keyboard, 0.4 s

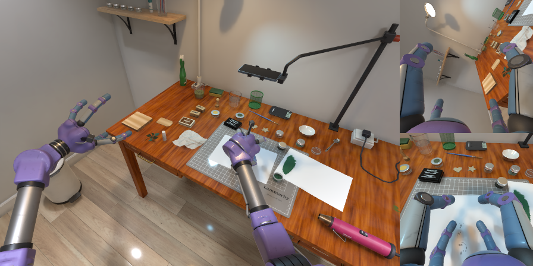R 237 711 675, 38 64 66, 39 54 -75, 82, tips 0 -50 179, 51 0 179, 0 51 179, -51 0 179. L -371 490 617, 43 7 90, 83 37 -42, 195, tips 0 110 179, 110 0 179, 0 -110 179, -110 0 179. Camera 785, 0 68 74, 100 0 0

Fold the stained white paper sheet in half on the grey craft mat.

R> a6 f23 w7 x1
